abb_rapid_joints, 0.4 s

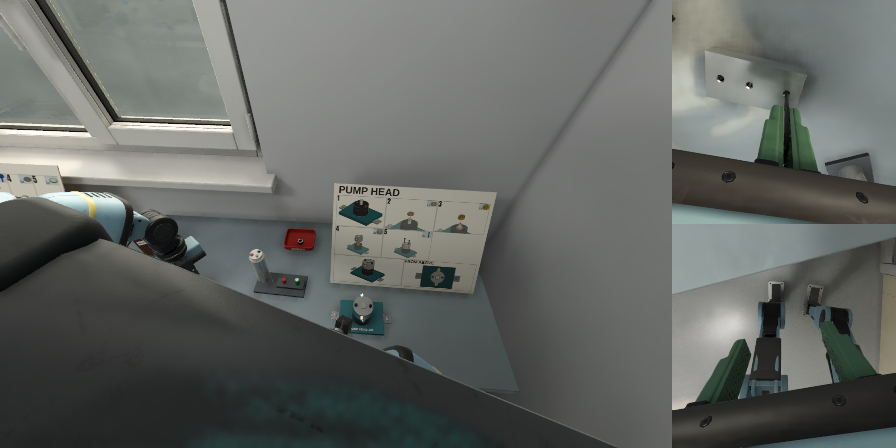R joints 36 -1 -82 109 30 -111 75, 172 77 128, 1 0 -100, 30 -95 0, 70. L joints 80 79 -120 90 93 -44 -101, 289 534 66, -3 -9 -100, 94 -34 0, 4. Torso joints 518. Base. Head 22 48. Camera 83 29 721, 62 25 -74, 37 -93 0
T_ROB_R: MoveAbsJ [36.0,-0.5,-81.7,109.0,30.0,-111.1,74.6], vmax, fine, tool0;
T_ROB_R: g_MoveTo 69.9;
T_ROB_L: MoveAbsJ [80.1,78.8,-120.1,89.8,93.0,-43.8,-101.4], vmax, fine, tool0;
T_ROB_L: g_MoveTo 3.7;
Set_torso [518.2];
Set_base [0.0,0.0,0.0];
Set_head [22.0,48.1];

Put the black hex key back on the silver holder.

T_ROB_L: MoveAbsJ [78.6,77.5,-120.2,88.2,93.8,-42.3,-102.0], vmax, fine, tool0;
T_ROB_L: g_MoveTo 25.7;
